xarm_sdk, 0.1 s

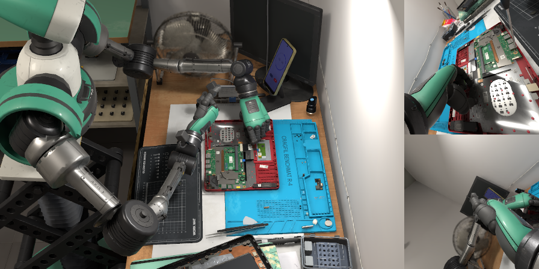R 398 107 225, -27 90 35, 96 24 12, 0, tips 54 100 77, 23 46 56, 6 44 53, -13 42 47, -29 40 45. L 547 111 10, 1 -1 -100, -26 96 -2, 1, tips 18 -35 107, 18 -59 108, 6 -43 74, -10 -40 66, -22 -39 60. Base. Camera 438 -1183 1246, -2 73 -68, 100 -3 -6
right.set_servo_cartesian([397.6, 106.6, 225.1, 19.4, -68.4, -94.0])
right.set_gripper_position(0)
right.move_thumb(53.7, 99.7, 77.5)
right.move_index(22.7, 46.2, 56.4)
right.move_middle(5.5, 44.4, 53.0)
right.move_ring(-12.7, 41.9, 47.4)
right.move_little(-29.1, 40.2, 45.2)
left.set_servo_cartesian([547.2, 110.9, 9.5, -179.0, 0.3, -164.8])
left.set_gripper_position(6)
left.move_thumb(17.7, -35.2, 106.5)
left.move_index(18.3, -58.6, 107.6)
left.move_middle(6.3, -43.3, 74.3)
left.move_ring(-10.0, -40.0, 65.9)
left.move_little(-21.6, -38.6, 59.6)
base.move(0.0, 0.0, 0.0)

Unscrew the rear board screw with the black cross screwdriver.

right.set_servo_cartesian([415.7, 110.4, 225.5, 18.7, -68.1, -114.6])
right.move_thumb(54.6, 99.6, 77.3)
right.move_index(22.8, 48.1, 55.3)
right.move_middle(5.5, 47.1, 51.9)
right.move_ring(-12.8, 43.7, 46.1)
right.move_little(-29.1, 41.4, 43.7)
left.set_servo_cartesian([546.4, 111.6, 3.4, -179.8, 0.0, -164.8])
left.set_gripper_position(12)
left.move_thumb(17.8, -35.0, 105.9)
left.move_index(17.4, -60.6, 109.1)
left.move_middle(6.2, -43.3, 74.4)
left.move_ring(-10.0, -40.2, 65.8)
left.move_little(-21.4, -38.6, 59.6)
base.move(-0.2, -0.1, 0.0)
